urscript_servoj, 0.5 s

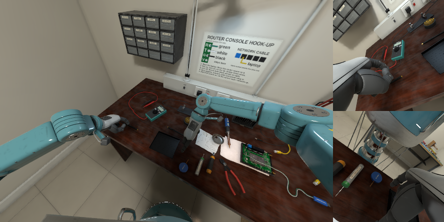R joints 83 24 -100 74 119 -75 -102, 436 -94 820, 0 0 -100, -80 60 0, 71, tips 15 -12 123, 15 106 124, 6 43 77. L joints 30 60 -34 138 37 -80 48, 417 240 903, 0 0 -100, -99 17 0, 0, tips 33 -78 95, 29 -110 121, 5 -40 64. Torso joints 288. Base. Head 3 47. Camera 156 5 1343, 68 4 -73, 6 -100 0
servoj([1.4530, 0.4181, -1.7375, 1.2919, 2.0810, -1.3164, -1.7745]) # right
rq_move(66) # right
set_thumb([0.015, -0.012, 0.123]) # right
set_index([0.015, 0.106, 0.124]) # right
set_middle([0.006, 0.043, 0.077]) # right
servoj([0.5193, 1.0407, -0.5918, 2.4026, 0.6436, -1.3891, 0.8360]) # left
rq_move(255) # left
set_thumb([0.033, -0.078, 0.095]) # left
set_index([0.029, -0.110, 0.121]) # left
set_middle([0.005, -0.040, 0.064]) # left
set_torso([0.288])
set_base([0.000, 0.000, 0.0000])
set_head([0.0602, 0.8147])

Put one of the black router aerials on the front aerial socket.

rq_move(130) # right
set_thumb([0.015, 0.005, 0.123]) # right
set_index([0.015, 0.087, 0.120]) # right
set_middle([0.006, 0.043, 0.075]) # right
set_thumb([0.033, -0.078, 0.094]) # left
set_base([0.000, 0.000, -0.0002])
set_head([0.0577, 0.8148])
